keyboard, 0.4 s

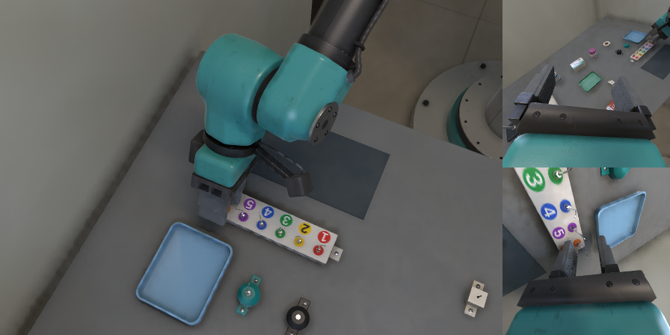R -76 615 210, -22 86 -47, -36 -52 -78, 36. L 423 363 100, -85 25 -47, -34 42 84, 94. Camera 656, -5 92 39, 100 6 0

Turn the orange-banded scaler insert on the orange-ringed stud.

R> a10 f1 s8 x1
